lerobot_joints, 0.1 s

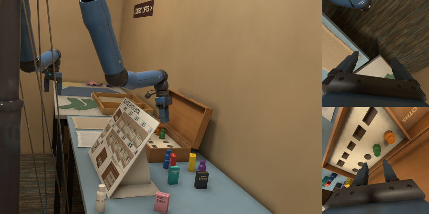R joints 5 22 72 -14 -92 73, 574 -312 959, 2 -24 -97, 98 20 -3, 42. L joints 28 18 85 0 -102 -28, 490 430 981, 0 0 -100, 0 100 0, 94. Torso joints 845. Base. Camera -782 -1047 1344, 85 48 -20, 51 -85 11
{"right_j1.pos": 5.0, "right_j2.pos": 22.5, "right_j3.pos": 72.1, "right_j4.pos": -13.8, "right_j5.pos": -92.3, "right_j6.pos": 72.6, "right_grip.pos": 45, "left_j1.pos": 27.6, "left_j2.pos": 17.5, "left_j3.pos": 84.6, "left_j4.pos": 0.0, "left_j5.pos": -102.2, "left_j6.pos": -27.6, "left_grip.pos": 100, "t1.pos": 845.0, "forward.pos": 0.0, "left.pos": 0.0, "turn_left.pos": 0.0}

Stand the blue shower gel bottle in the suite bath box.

{"right_j1.pos": 7.1, "right_j2.pos": 22.2, "right_j3.pos": 73.6, "right_j4.pos": -10.5, "right_j5.pos": -93.4, "right_j6.pos": 63.3, "right_grip.pos": 45, "left_j1.pos": 27.6, "left_j2.pos": 17.5, "left_j3.pos": 84.6, "left_j4.pos": 0.0, "left_j5.pos": -102.2, "left_j6.pos": -27.6, "left_grip.pos": 100, "t1.pos": 845.0, "forward.pos": 0.0, "left.pos": 0.0, "turn_left.pos": 0.0}
